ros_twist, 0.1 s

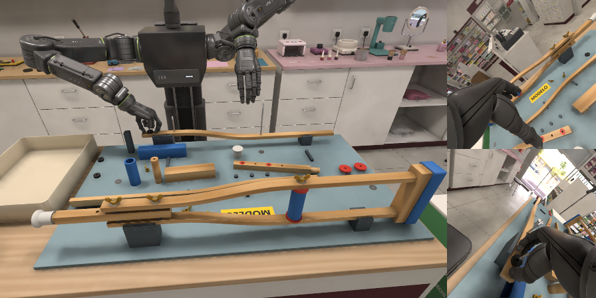R 386 -89 106, -3 2 -100, 1 100 2, 32, tips 13 15 104, 20 60 106, 5 60 105, -8 34 52, -18 33 48. L 536 227 291, 0 0 -100, -100 0 0, 81, tips 13 10 103, 18 -89 104, 3 -90 105, -11 -90 102, -24 -88 86. Base. Camera 1208 128 551, -83 5 -55, 7 100 -1

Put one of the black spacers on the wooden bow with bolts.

right_twist: {linear: {x: 0.001, y: -0.001, z: 0.083}, angular: {x: 0.00, y: 0.00, z: 0.00}}
right_gripper: {position: 0.033}
right_thumb: {thumb_x: -0.010, thumb_y: 0.019, thumb_z: -0.001}
right_index: {index_x: 0.000, index_y: 0.000, index_z: 0.000}
right_middle: {middle_x: 0.000, middle_y: 0.000, middle_z: 0.000}
right_ring: {ring_x: 0.000, ring_y: 0.000, ring_z: 0.000}
right_little: {little_x: 0.000, little_y: 0.000, little_z: 0.000}
left_twist: {linear: {x: 0.000, y: 0.000, z: 0.000}, angular: {x: 0.00, y: 0.00, z: 0.00}}
left_gripper: {position: 0.081}
left_thumb: {thumb_x: 0.000, thumb_y: 0.000, thumb_z: 0.000}
left_index: {index_x: 0.000, index_y: 0.000, index_z: 0.000}
left_middle: {middle_x: 0.000, middle_y: 0.000, middle_z: 0.000}
left_ring: {ring_x: 0.000, ring_y: 0.000, ring_z: 0.000}
left_little: {little_x: 0.000, little_y: 0.000, little_z: 0.000}
cmd_vel: {linear: {x: 0.000, y: 0.000}, angular: {z: 0.00}}
